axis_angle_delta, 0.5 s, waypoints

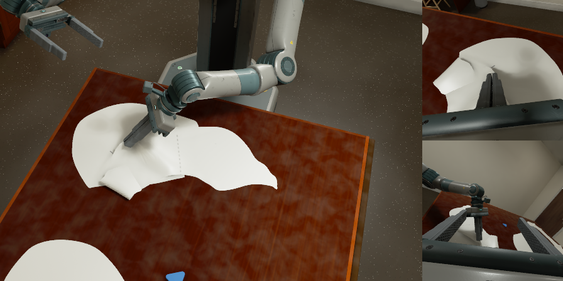R 694 -230 273, 36 92 -12, 89 -31 34, 128. L 789 -68 44, 32 -56 -76, -87 -50 0, 2. Camera 1646 362 1255, -61 -13 -78, -28 96 5

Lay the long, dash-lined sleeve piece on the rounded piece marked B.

right position: 0.0 0.0 0.0; rotation: -0.68 -0.73 0.02 0.1
left position: -3.8 -11.2 -1.0; rotation: -0.14 -0.05 -0.99 5.3; gripper: 0.0
